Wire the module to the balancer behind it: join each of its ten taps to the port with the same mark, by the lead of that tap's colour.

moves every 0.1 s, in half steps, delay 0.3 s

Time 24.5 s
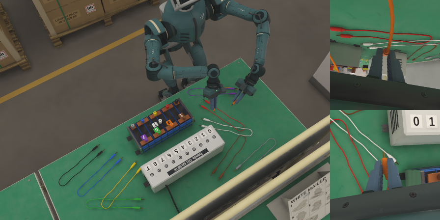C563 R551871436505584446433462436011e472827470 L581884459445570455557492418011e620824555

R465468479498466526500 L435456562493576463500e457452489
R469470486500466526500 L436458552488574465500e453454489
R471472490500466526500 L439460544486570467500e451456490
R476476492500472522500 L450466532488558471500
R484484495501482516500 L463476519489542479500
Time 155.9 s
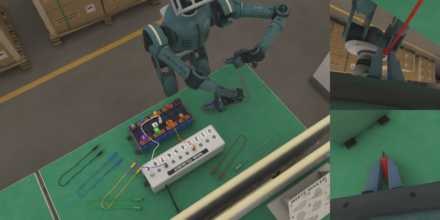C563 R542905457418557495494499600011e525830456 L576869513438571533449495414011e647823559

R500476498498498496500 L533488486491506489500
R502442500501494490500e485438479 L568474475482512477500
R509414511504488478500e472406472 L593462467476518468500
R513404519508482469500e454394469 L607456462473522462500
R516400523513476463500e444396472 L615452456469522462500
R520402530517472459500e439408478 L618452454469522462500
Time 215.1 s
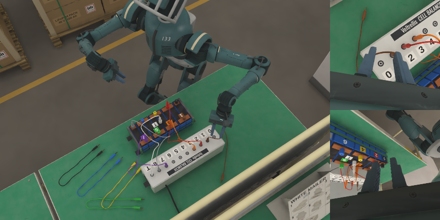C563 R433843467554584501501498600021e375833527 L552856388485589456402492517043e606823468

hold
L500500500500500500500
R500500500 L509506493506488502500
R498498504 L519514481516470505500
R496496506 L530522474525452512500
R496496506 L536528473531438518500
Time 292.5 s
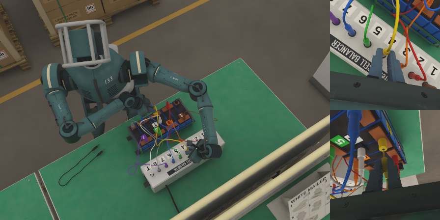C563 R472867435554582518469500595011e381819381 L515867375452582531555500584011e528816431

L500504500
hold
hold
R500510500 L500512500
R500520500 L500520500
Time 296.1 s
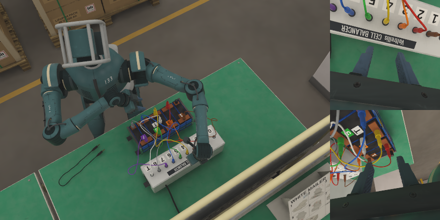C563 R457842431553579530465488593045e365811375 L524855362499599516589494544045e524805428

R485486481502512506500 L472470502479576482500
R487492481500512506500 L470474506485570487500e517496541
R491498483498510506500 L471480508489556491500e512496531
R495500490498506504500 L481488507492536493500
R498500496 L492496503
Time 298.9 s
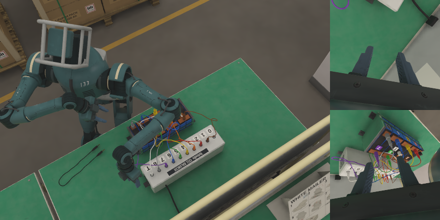C563 R416837410556583507510485598045e313807395 L454846329511596474574474438045e496803401

R494500498500504502500 L489500509494522498500
R488502495500508506500 L474500522488546495500
R484502495499512510500 L464500531484562497500
R480502493501514510500 L455502535482572499500
R479502490501514510500 L449506538482578503500
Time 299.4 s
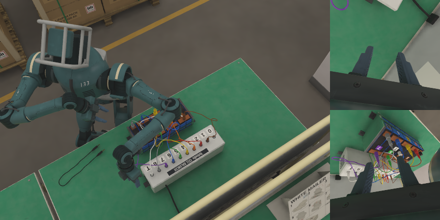C563 R415837410555583505512486598045e312805395 L452846331509595470565471430045e498804403

R479502490501514510500 L445506542486580505500
R480502493501516510500 L441510544489580507500
R478502492503516512500 L437516544491580509500
R478502492503514510500 L435522545497582512500e507508513
R478502492503514510500 L434528547503582512500
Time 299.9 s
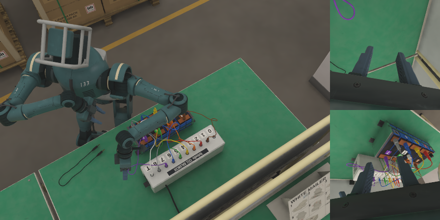C563 R410837408547588499526487596045e311801396 L439846341481589458507458409045e506811413

R478504494503516510500 L432532547507582511500
R478504492505516510500 L432538547512580507500
R478504492505516508500 L433542545514580503500
R478502492505516508500 L435548545516580499500
R476502494505516508500 L438556548518580495500e428500413
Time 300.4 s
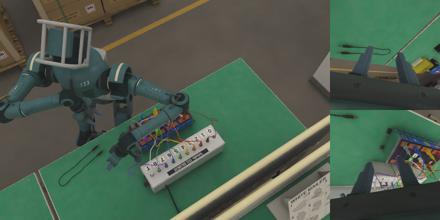C563 R404838406538593496541487590045e309797398 L421854354449585487446457428045e503813409

R478502494507516509500 L442560548519580491500e412504409
R478504492507516509500 L446564548519578487500e400512413
R478504492508516507500 L452566549519576481500e384516417
R479504490508516507500 L459564545520574477500
R481506491508516507500 L463560539522574474500
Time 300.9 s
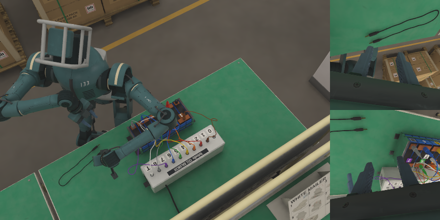C563 R398839404529596497555486582045e307795399 L403868366462584538408468479045e482814386

R485506491508514505500 L471554534524570470500
R485506489508514505500 L478548532525568466500
R483506487508516505500 L486550531523564464500e354540490
R485508487508516505500 L494554530521558465500e371544505
R489508489508514503500 L502548524512540475500
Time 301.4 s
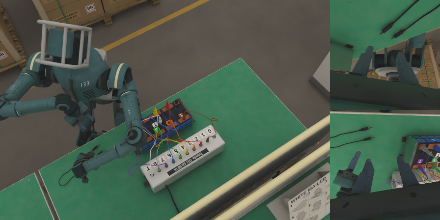C563 R393840401523597500568484572045e305796399 L394885378519574564409489540045e444823371

R493506491506510502500 L509538521505520488500
L509522511
hold
R500500500 L500502500500500500500
hold
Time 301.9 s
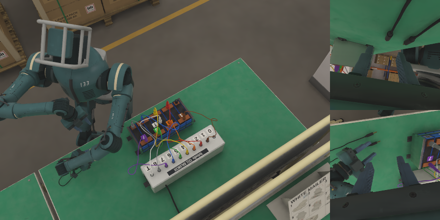C563 R390842398520598503576482562045e304796399 L393897384558557558429500570045e426831373

hold
L504514506500498500490
L505528512498498500482
L505532510
L504528506
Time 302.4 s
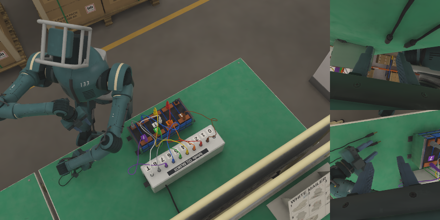C563 R390842398520598503576482562045e304796399 L394898385558557558429500570044e426832373

L502520502
L500512500
hold
L500506500500498500474
hold
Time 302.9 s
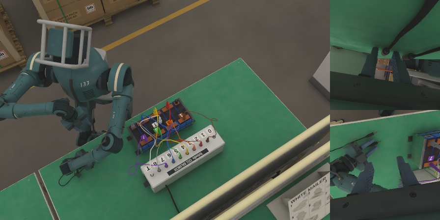C563 R390842398520598503576482562045e304796399 L395904387557557558429500570027e425836373

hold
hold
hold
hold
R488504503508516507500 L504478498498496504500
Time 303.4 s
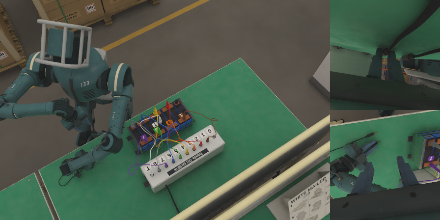C563 R390842398520598503576482562045e304796399 L394904386557557559428500569011e425836373

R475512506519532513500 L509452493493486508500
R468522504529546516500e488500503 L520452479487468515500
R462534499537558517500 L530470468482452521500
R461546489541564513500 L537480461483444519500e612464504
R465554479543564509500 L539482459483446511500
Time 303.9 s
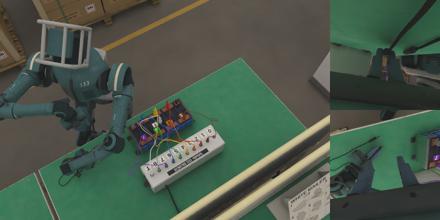C563 R386844399515598510586482548045e303796400 L396898385550562561423500564011e435830372

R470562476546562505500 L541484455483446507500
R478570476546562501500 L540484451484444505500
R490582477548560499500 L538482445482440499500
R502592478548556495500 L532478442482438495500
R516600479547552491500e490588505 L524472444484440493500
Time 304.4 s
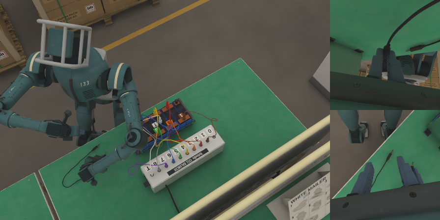C563 R377858395520589540598485484045e294810400 L406893374508577564402496518011e464822376

R523602482541546487500 L518470447487442491500e535470519
R530602494531534486500 L513470453489446489500e527472516
R532594504523524490500 L511472459491452489500e521478514
R527572510513514493500 L508482471495466492500
R519546513 L505490482498480494500
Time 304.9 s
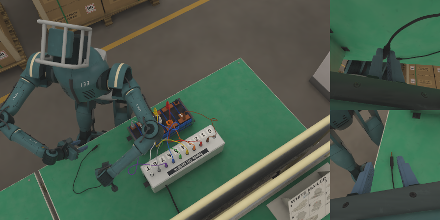C563 R380884390550565558577498436045e293834401 L413885359481586548407500463011e477816382

R509520509500502500500 L503496492
L500500498500498500500
hold
hold
R500500500
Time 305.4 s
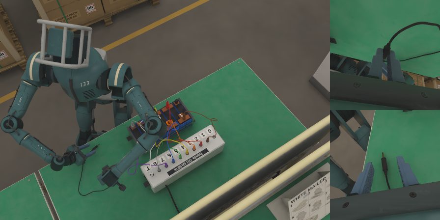C563 R386898392558557558571501429045e295843402 L415882353476588540418504443010e478814383

hold
R504508506500498500490
R509522515
R511530519498498500482
R507528517
R503522508
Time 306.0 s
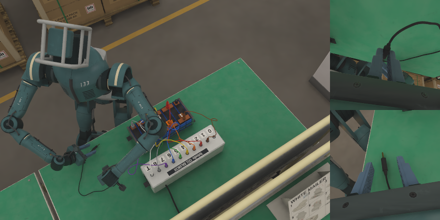C563 R386899393557557558571500430039e296844402 L415882353476588540418504443011e478814383

R502516502
R500508500
R500504500
R500504500500500500474
hold
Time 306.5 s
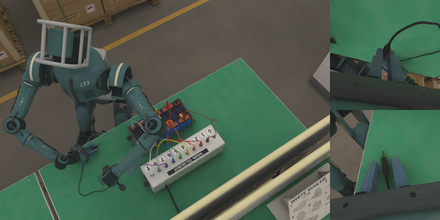C563 R388905396557558558572500430026e297847403 L415882353476588540418504443011e478814383

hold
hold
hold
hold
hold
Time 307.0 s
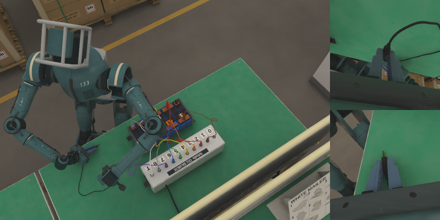C563 R388905396557557559572500430011e297847403 L415882353476588540418504443011e478814383

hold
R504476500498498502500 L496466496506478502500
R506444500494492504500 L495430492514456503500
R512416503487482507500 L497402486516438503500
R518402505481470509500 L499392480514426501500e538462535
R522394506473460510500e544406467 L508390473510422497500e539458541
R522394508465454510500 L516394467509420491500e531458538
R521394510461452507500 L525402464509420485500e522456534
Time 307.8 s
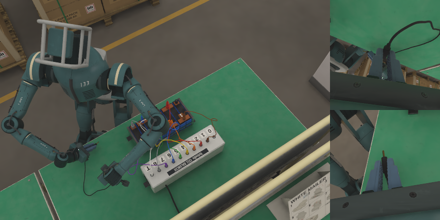C563 R389891396549563560578498438011e299835399 L414866351460584536444509418011e485808389

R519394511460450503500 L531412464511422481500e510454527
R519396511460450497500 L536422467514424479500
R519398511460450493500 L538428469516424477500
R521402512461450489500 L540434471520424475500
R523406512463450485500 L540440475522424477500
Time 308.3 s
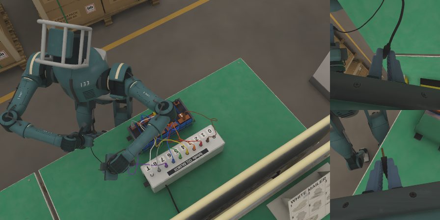C563 R395862398520585548597488480010e312809394 L420839342453587510516520403011e490796397

R525414510465452483500 L542450479522424479500e478456504
R525422512465450481500 L542456479523424484500e476460502
R525434514468450478500 L542466475525424488500e474470496
R525446516472452476500 L542480469525426490500
R521462516477460478500 L536492469521438493500
